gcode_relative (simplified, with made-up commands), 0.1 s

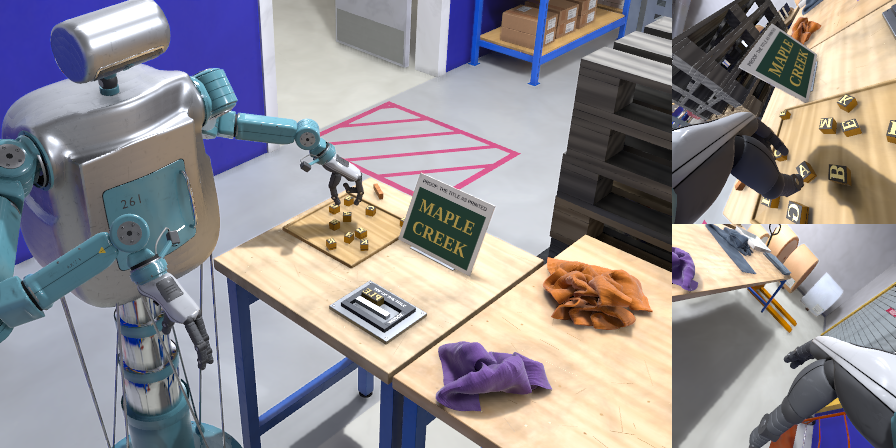R 449 -164 279, 0 0 -100, 100 0 0, 96, tips 15 -12 123, 21 106 124, 4 106 125. L 73 632 67, 0 0 -100, -73 -68 0, 21, tips 15 -22 124, 15 -72 126, 6 -44 74. Base. Camera 1453 -781 1274, -60 59 -54, 71 71 -1

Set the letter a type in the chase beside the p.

T2 G91 G1 X0.7 Y-0.7 Z-10.0 A0.0 B0.0 C0.0 S20.8
